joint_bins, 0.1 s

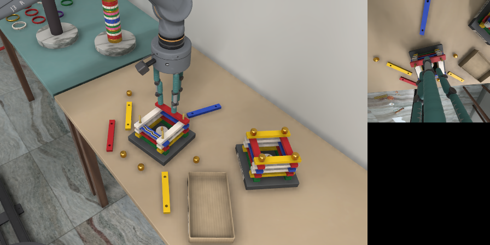R joints 15 -12 63 74 -13 50 -57, 666 -62 133, 0 0 -100, 66 -75 0, 43. Torso joints 862. Camera 256 -592 760, 45 51 -73, 78 -63 4

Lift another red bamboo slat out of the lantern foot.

128 128 128 128 128 128 128 87 128
